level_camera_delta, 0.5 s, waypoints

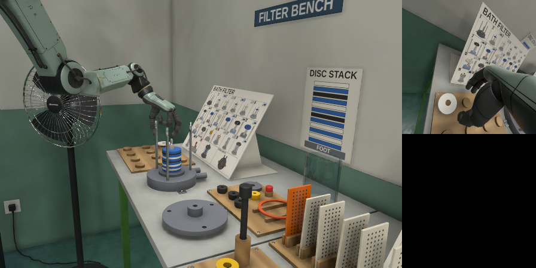R -146 279 1223, 0 100 -2, 99 0 -14, 62, tips 19 15 149, 31 97 150, 8 97 150, -14 48 79. Base. Camera 353, 0 23 97, 100 -1 0

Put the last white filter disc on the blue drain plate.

R494519534501500500501t500500500i500500500m500500500r500500499 B500500500
